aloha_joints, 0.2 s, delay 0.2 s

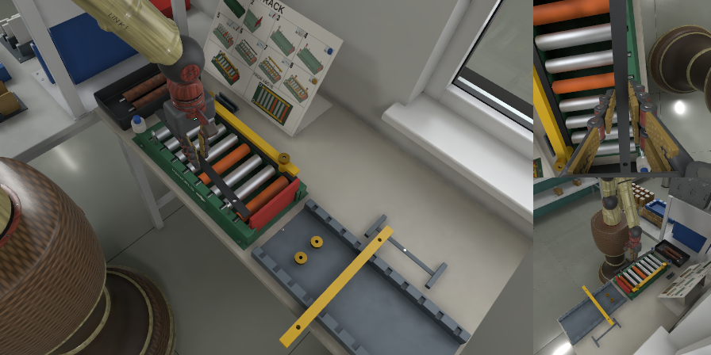R joints 27 3 40 105 -1 32 -99, 439 -208 949, 1 -1 -100, -96 29 -1, 19. Torso joints 263. Camera 58 -618 1694, 48 27 -84, 57 -82 6
[0.468, 0.053, 0.690, 1.829, -0.016, 0.553, -1.735, 0.14, 0.263]

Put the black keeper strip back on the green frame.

[0.442, 0.041, 0.723, 1.872, -0.002, 0.499, -1.829, 0.07, 0.263]
